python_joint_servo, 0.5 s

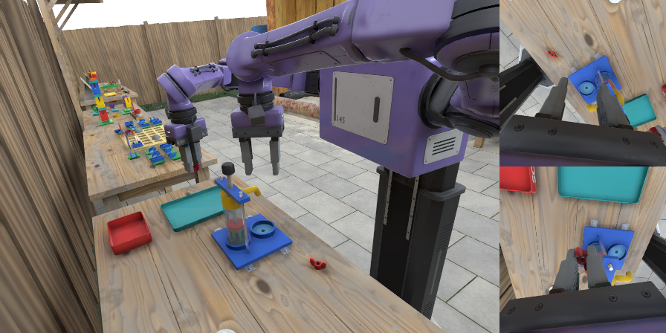R joints 100 41 86 95 -45 -113 -24, 525 -161 233, -1 0 -100, -91 -41 0, 17. L joints 123 30 74 110 87 99 100, 414 52 281, 0 1 -100, 83 -55 -1, 46. Torso joints 712. Base. Camera 616 547 525, -30 -86 -41, -92 37 -10
right.servo_j([1.737, 0.716, 1.508, 1.658, -0.792, -1.966, -0.414])
right.gripper.move(0.017)
left.servo_j([2.141, 0.515, 1.284, 1.917, 1.514, 1.722, 1.752])
left.gripper.move(0.046)
torso.move(0.712)
base.move(0.000, 0.000, 0.000)

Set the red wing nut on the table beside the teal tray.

right.servo_j([1.460, 0.662, 1.509, 1.475, -1.122, -1.719, -0.692])
right.gripper.move(0.000)
left.servo_j([2.078, 0.145, 1.342, 1.514, 1.534, 1.768, 2.328])
